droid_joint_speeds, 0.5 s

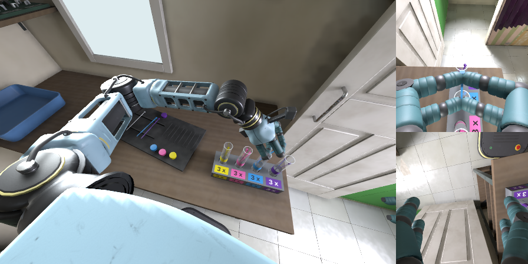R joints 24 125 -18 126 -58 80 110, 327 -385 251, 0 0 -100, 0 100 0, 112, tips 19 -66 131, 19 66 131, -19 66 131, -19 -66 131. L joints 78 34 -78 120 -101 50 -83, 401 -97 223, 14 -75 -64, -98 -20 2, 0, tips 19 7 109, 19 -6 109, -19 -6 108, -19 6 108. Torso joints 655. Base. Head 26 53. Camera 118 31 566, 53 26 -80, 44 -90 0

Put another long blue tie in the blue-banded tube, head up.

[0.00, 0.00, 0.00, 0.00, 0.00, 0.00, 0.00, 0.00, 0.000, 0.000, 0.000, 0.000, 0.000, 0.000, 0.000, 0.000, 0.000, 0.000, 0.000, 0.000, -0.12, 0.05, -0.15, -0.01, -0.09, -0.11, -0.05, 1.00, 0.000, 0.000, 0.000, 0.000, 0.000, 0.000, 0.000, 0.000, 0.000, 0.000, 0.000, 0.000, -0.001, 0.000, 0.000, 0.000, 0.00, 0.00]
